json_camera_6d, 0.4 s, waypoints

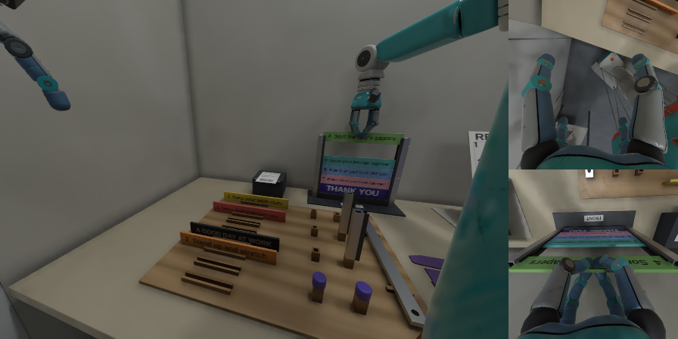R 351 -118 584, 2 95 30, -45 -26 86, 6, tips 0 -9 123, 9 0 122, 0 10 123, -11 0 122. L -250 -55 130, 0 96 30, 70 -21 69, 126, tips 0 73 123, 73 0 123, 0 -73 123, -73 0 123. Base. Head -46 17. Camera 311, 0 -95 -30
{"right": {"position": [0.351, -0.118, 0.584], "rotation": [-0.894, 0.151, -0.421, -0.447, -0.259, 0.856], "gripper": 0.006, "thumb": [0.000, -0.009, 0.123], "index": [0.009, 0.000, 0.122], "middle": [0.000, 0.010, 0.123], "ring": [-0.011, 0.000, 0.122]}, "left": {"position": [-0.250, -0.055, 0.130], "rotation": [-0.718, -0.206, 0.665, 0.696, -0.213, 0.685], "gripper": 0.126, "thumb": [0.000, 0.073, 0.123], "index": [0.073, 0.000, 0.123], "middle": [0.000, -0.073, 0.123], "ring": [-0.073, 0.000, 0.123]}, "base": [0.000, 0.000, 0.000], "head": [-0.800, 0.302]}

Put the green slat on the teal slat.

{"right": {"position": [0.350, -0.079, 0.595], "rotation": [-0.894, 0.150, -0.422, -0.447, -0.260, 0.856], "gripper": 0.000, "thumb": [0.000, 0.005, 0.115], "index": [-0.008, 0.000, 0.111], "middle": [0.000, -0.009, 0.110], "ring": [0.007, 0.000, 0.112]}, "left": {"position": [-0.250, -0.055, 0.130], "rotation": [-0.718, -0.207, 0.665, 0.696, -0.213, 0.685], "gripper": 0.126, "thumb": [0.000, 0.073, 0.123], "index": [0.073, 0.000, 0.123], "middle": [0.000, -0.073, 0.123], "ring": [-0.073, 0.000, 0.123]}, "base": [0.000, 0.000, 0.000], "head": [-0.800, 0.302]}
